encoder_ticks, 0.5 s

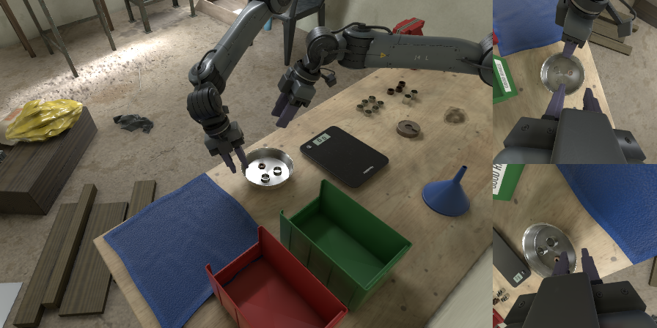R joints 22 -7 0 44 -43 -72 -14, 451 -55 960, -19 31 -93, 81 -48 -33, 27. L joints -1 17 -61 107 20 -69 15, 327 -26 1078, 39 -21 -90, -47 -88 0, 37. Torso joints 771. Camera 818 475 1636, -41 -55 -72, -77 63 -5
2301,1968,2048,2545,1563,1231,1883,27,2041,2242,1357,3266,2272,1263,2224,37,771

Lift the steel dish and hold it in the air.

2319,1974,2010,2464,1621,1303,1844,27,2041,2242,1357,3266,2272,1263,2224,37,771
